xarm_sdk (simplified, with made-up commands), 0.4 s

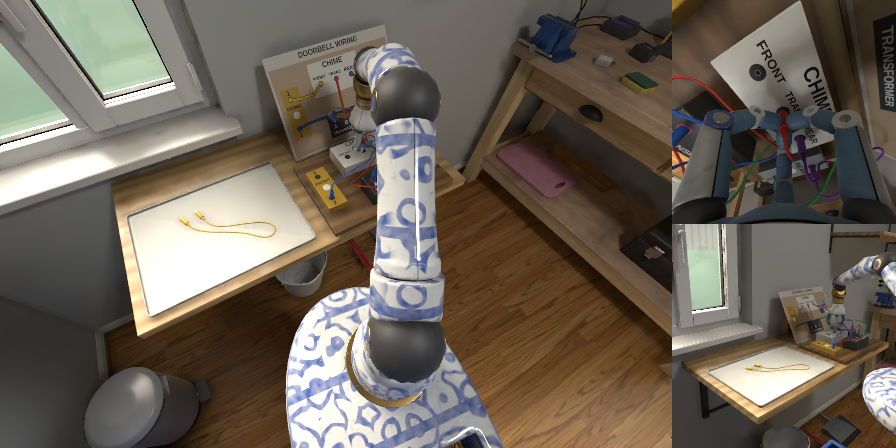R 618 -197 919, 2 -4 -100, 65 -76 4, 6, tips 0 -12 132, 10 6 132, -9 5 132. Base. Camera 5 126 1539, 51 -19 -84, -35 -94 0
arm.set_servo_cartesian([618.0, -196.6, 919.0, 177.9, 0.7, 40.4])
arm.set_gripper_position(38)
arm.move_thumb(0.0, -11.7, 132.2)
arm.move_index(9.8, 5.8, 132.4)
arm.move_middle(-9.0, 5.4, 132.1)
base.move(0.0, 0.0, 0.0)

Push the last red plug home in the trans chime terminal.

arm.set_servo_cartesian([618.0, -196.3, 905.7, 178.0, 0.7, 40.4])
arm.set_gripper_position(79)
arm.move_thumb(0.0, 8.2, 115.6)
arm.move_index(-15.9, -8.9, 105.9)
arm.move_middle(16.1, -9.2, 106.1)
base.move(0.0, 0.1, 0.0)
